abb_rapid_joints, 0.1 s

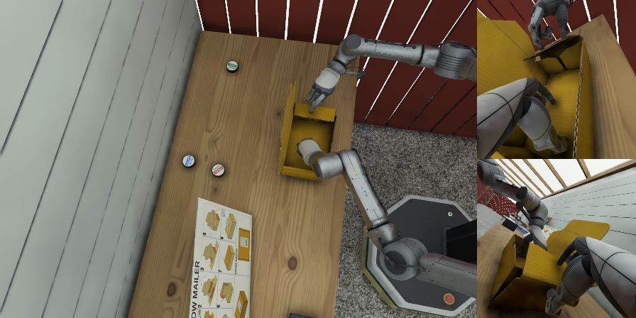R joints 22 45 -9 71 121 -64 -81, 653 -339 92, 29 57 -77, 35 68 64, 35, tips 14 15 125, 16 85 126, 7 47 80, -11 43 71. L joints 47 -2 -52 64 34 -55 4, 645 -178 17, 0 0 -100, -55 83 0, 48, tips 12 -7 133, 16 -96 134, 7 -47 80, -11 -44 71. Torso joints 781. Base. Camera 718 327 1388, 13 -31 -94, -98 -18 -7
T_ROB_R: MoveAbsJ [22.4,44.9,-9.2,71.5,120.6,-64.2,-81.2], vmax, fine, tool0;
T_ROB_R: g_MoveTo 34.6;
T_ROB_R: Set_thumb [13.6,15.4,125.4];
T_ROB_R: Set_index [16.3,85.3,126.5];
T_ROB_R: Set_middle [6.7,47.2,79.8];
T_ROB_R: Set_ring [-11.1,43.3,71.1];
T_ROB_L: MoveAbsJ [46.9,-2.0,-52.0,63.8,33.8,-54.6,3.5], vmax, fine, tool0;
T_ROB_L: g_MoveTo 48.3;
T_ROB_L: Set_thumb [11.5,-7.0,133.3];
T_ROB_L: Set_index [16.0,-95.8,134.0];
T_ROB_L: Set_middle [6.9,-47.2,80.3];
T_ROB_L: Set_ring [-10.6,-43.6,71.2];
Set_torso [781.3];
Set_base [0.0,0.0,0.0];

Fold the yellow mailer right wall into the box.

T_ROB_R: MoveAbsJ [26.9,43.2,-12.1,66.2,119.2,-69.4,-82.0], vmax, fine, tool0;
T_ROB_R: g_MoveTo 34.7;
T_ROB_R: Set_thumb [14.1,15.6,125.5];
T_ROB_R: Set_index [16.3,85.0,126.5];
T_ROB_R: Set_middle [6.8,47.2,79.9];
T_ROB_R: Set_ring [-11.1,43.3,71.2];
T_ROB_L: MoveAbsJ [46.2,-2.2,-52.3,62.4,34.0,-52.9,2.7], vmax, fine, tool0;
T_ROB_L: g_MoveTo 33.2;
T_ROB_L: Set_thumb [12.8,-12.4,134.0];
T_ROB_L: Set_index [17.0,-91.4,134.7];
T_ROB_L: Set_middle [6.9,-47.2,80.4];
T_ROB_L: Set_ring [-10.6,-43.6,70.7];
Set_torso [780.3];
Set_base [0.0,0.1,0.0];
